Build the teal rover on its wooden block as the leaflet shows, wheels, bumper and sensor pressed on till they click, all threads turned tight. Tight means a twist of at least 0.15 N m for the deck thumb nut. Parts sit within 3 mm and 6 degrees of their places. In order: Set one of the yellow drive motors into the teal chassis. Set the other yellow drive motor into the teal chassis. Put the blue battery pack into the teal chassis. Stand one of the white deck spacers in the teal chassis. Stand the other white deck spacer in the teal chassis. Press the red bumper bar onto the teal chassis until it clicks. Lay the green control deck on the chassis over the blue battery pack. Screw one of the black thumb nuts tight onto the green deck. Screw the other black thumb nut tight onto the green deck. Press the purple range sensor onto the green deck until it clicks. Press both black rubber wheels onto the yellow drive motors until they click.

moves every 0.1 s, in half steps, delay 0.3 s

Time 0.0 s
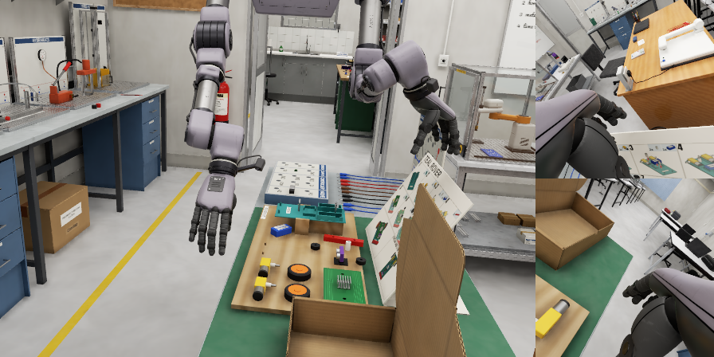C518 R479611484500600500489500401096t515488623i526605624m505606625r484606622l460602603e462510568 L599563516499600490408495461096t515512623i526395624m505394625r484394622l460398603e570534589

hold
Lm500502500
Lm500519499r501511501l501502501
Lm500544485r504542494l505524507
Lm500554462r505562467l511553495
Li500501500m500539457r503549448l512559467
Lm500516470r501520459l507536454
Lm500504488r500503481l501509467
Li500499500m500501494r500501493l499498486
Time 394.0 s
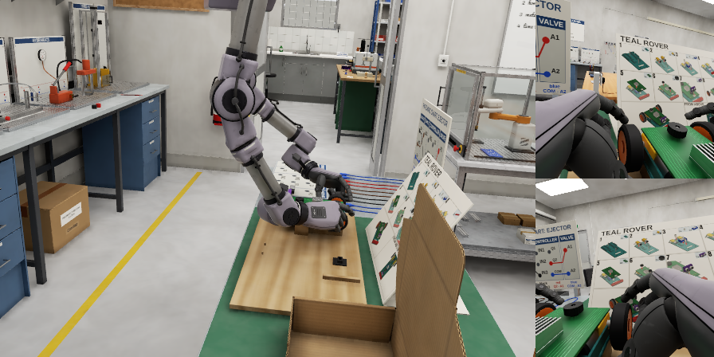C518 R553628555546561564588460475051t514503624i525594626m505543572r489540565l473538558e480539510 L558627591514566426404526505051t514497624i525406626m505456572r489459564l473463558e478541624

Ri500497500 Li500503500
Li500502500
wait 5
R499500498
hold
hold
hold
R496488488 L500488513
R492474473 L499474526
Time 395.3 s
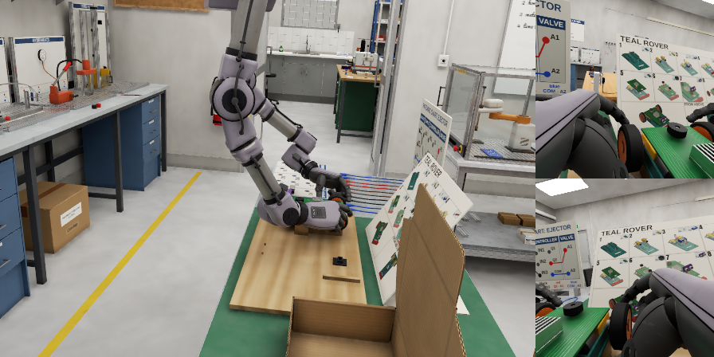C518 R553628555546561564588460475048t515504624i524589626m505543574r489540566l473538559e480539510 L557627591514566426404526505047t515496625i524411626m505456574r489460566l473463559e478541624

R493456460497494500500 L499456538
R499444458493484498500 L503442543
R511438462489474498500 L511424542
R523442470484470499500 L518420531
R531442474482468499500 L521428524
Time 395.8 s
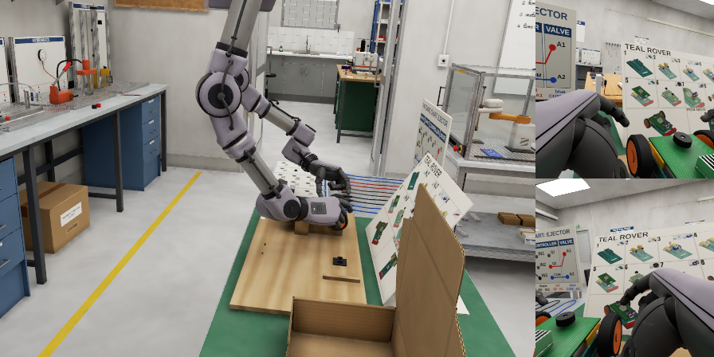C518 R552620548543563565589459481048t515504624i524589626m505543574r489540566l473538559e469535502 L558619598514566426404526505047t515496625i524411626m505456574r489460566l473463559e470540626

R532442476479468498500 L518446517
R529442476477472500500 L508472507
R532442476476474498500
R530444477474476499500
R530442477472476499500
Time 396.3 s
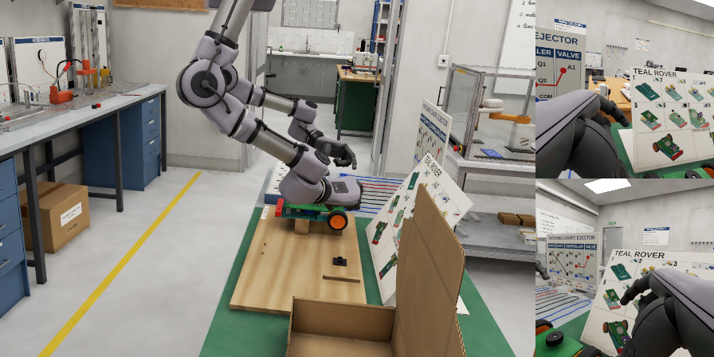C518 R557606542526572564590458510048t515504624i524589626m505543574r489540566l473538559e465530492 L562604604514566427404526505047t515496625i524411626m505456574r489460566l473463559e463540627

R530440477469478498500
R530440477466480495500 L500500500
R530440477467482492500
R529440476468482491500
R529438476467484490500
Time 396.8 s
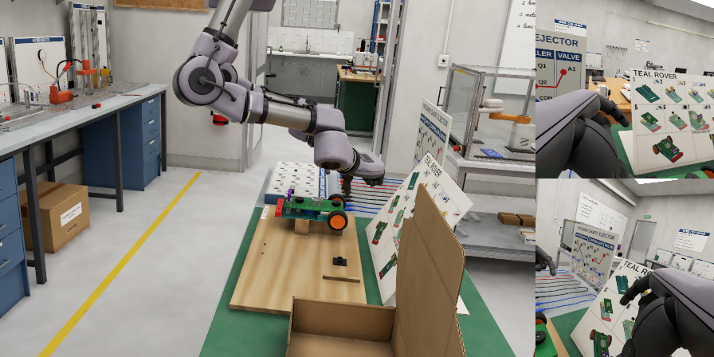C518 R565589534515587546583464542048t515504624i524589626m505543574r489540566l473538559e464528488 L562603604514566426404526505047t515496625i524411626m505456574r489460566l473463559e463539627

R528440477468484487500
R529438476468486484500
R531436474470486480500
R528438477472486479500
R526438475475486476500
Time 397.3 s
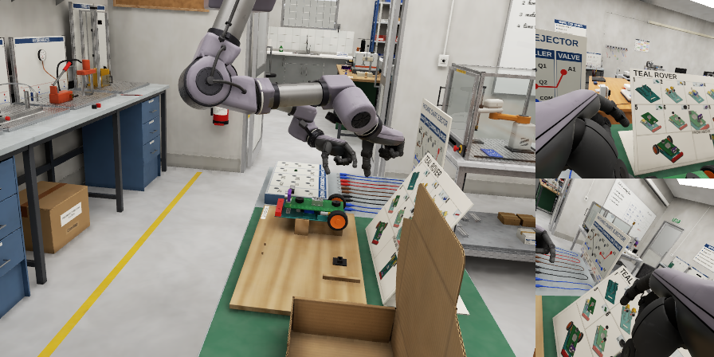C518 R573573527520596522572471563048t515504624i524589626m505543574r489540566l473538559e469528483 L562603604514566426404526505047t515496625i524411626m505456574r489460566l473463559e463539627

R528438474478486474500
R527438472480484473500
R528438471483482470500
R528440471486482471500
R527442470489482468500
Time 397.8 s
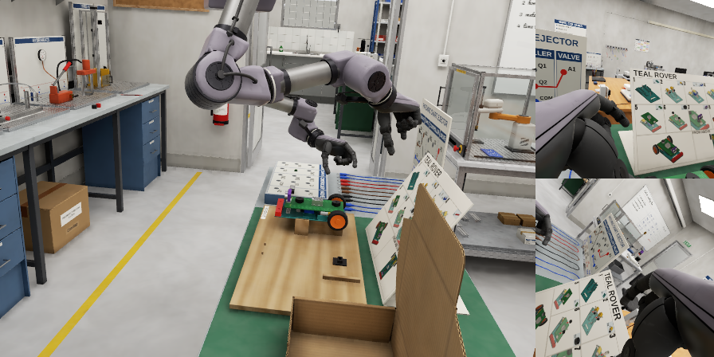C518 R581557519539592504556473578048t515504624i524589626m505543574r489540566l473538559e474524472 L562603604514566426404526505047t515496625i524411626m505456574r489460566l473463559e463539627

R524444472492482469500
R520454477494484475500
R517466482497486482500
R508482491500492490500
R502492496501496494500
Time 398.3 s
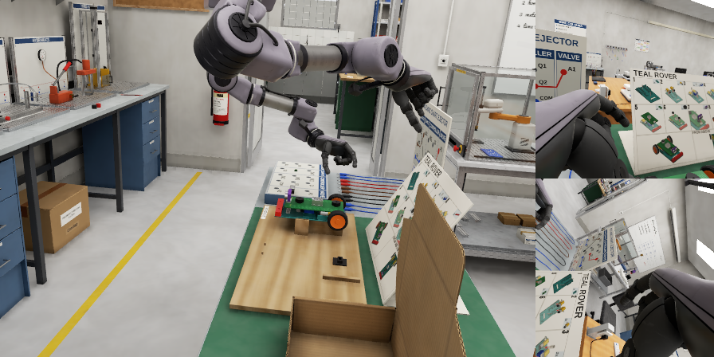C518 R588542513559580503537469588048t515504624i524589626m505543574r489540566l473538559e481507450 L562603604514566426404526505047t515496625i524411626m505456574r489460566l473463559e463539627

hold
hold
hold
hold
hold
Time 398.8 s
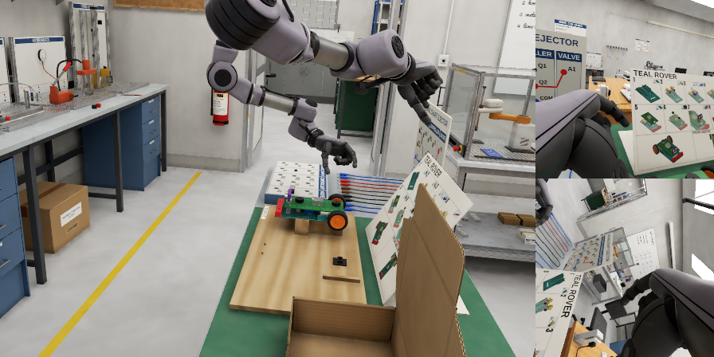C518 R590539511564576506530467590048t515504624i524589626m505543574r489540566l473538559e487494441 L562603604514566426404526505047t515496625i524411626m505456574r489460566l473463559e463539627

hold
hold
hold
hold
hold
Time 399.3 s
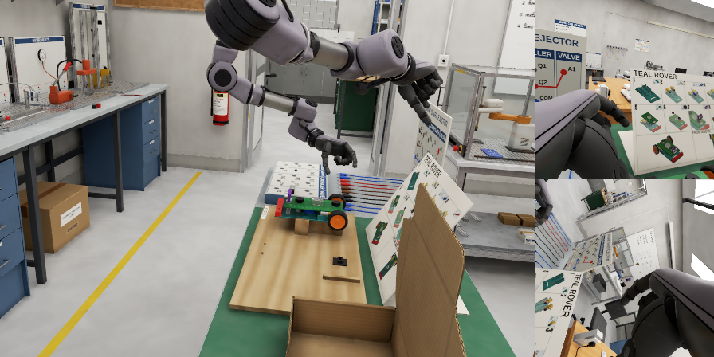C518 R590539511564576506530467590048t515504624i524589626m505543574r489540566l473538559e487494441 L562603604514566426404526505047t515496625i524411626m505456574r489460566l473463559e463539627

hold
hold
hold
hold
hold
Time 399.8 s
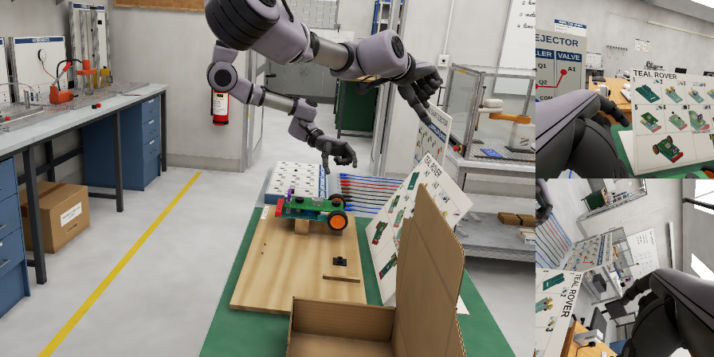C518 R590539511564576506530467590048t515504624i524589626m505543574r489540566l473538559e487494441 L562603604514566426404526505047t515496625i524411626m505456574r489460566l473463559e463539627

done
